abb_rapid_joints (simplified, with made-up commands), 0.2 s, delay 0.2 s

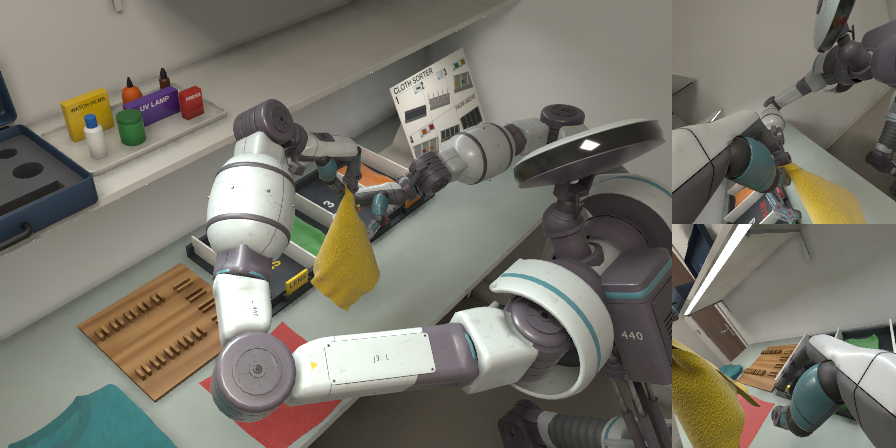R joints 117 49 -87 128 61 -26 96, 595 104 178, -28 82 -50, 95 33 0, 27, tips 22 34 153, 30 82 154, 6 82 154. L joints 136 64 -72 110 144 -81 -48, 553 186 376, -6 -24 -97, 22 94 -24, 0, tips 18 -53 153, 32 -63 154, 5 -65 156. Torso joints 310. Base. Camera -143 965 1131, 53 -57 -63, -72 -69 2
T_ROB_R: MoveAbsJ [116.7,49.3,-87.4,128.1,61.0,-26.0,95.8], v10, fine, tool0;
T_ROB_R: g_MoveTo 27.4;
T_ROB_R: Set_thumb [21.5,34.4,152.9];
T_ROB_R: Set_index [29.8,82.0,154.4];
T_ROB_R: Set_middle [5.8,82.3,154.2];
T_ROB_L: MoveAbsJ [135.9,63.8,-72.3,109.6,144.4,-80.5,-48.0], v10, fine, tool0;
T_ROB_L: g_MoveTo 0.0;
T_ROB_L: Set_thumb [18.5,-53.1,153.5];
T_ROB_L: Set_index [32.0,-62.9,154.3];
T_ROB_L: Set_middle [4.9,-64.7,156.4];
Set_torso [310.4];
Set_base [0.0,0.0,0.0];

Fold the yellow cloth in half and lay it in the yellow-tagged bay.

T_ROB_R: MoveAbsJ [114.5,45.9,-84.9,128.0,56.4,-29.0,100.0], v80, fine, tool0;
T_ROB_R: g_MoveTo 27.6;
T_ROB_R: Set_thumb [21.6,33.7,153.0];
T_ROB_R: Set_index [29.8,82.9,154.8];
T_ROB_R: Set_middle [5.8,81.9,154.1];
T_ROB_L: Set_thumb [24.1,-81.4,141.5];
T_ROB_L: Set_index [29.1,-47.9,146.8];
T_ROB_L: Set_middle [6.6,-51.8,149.8];
Set_base [-0.1,0.0,0.0];
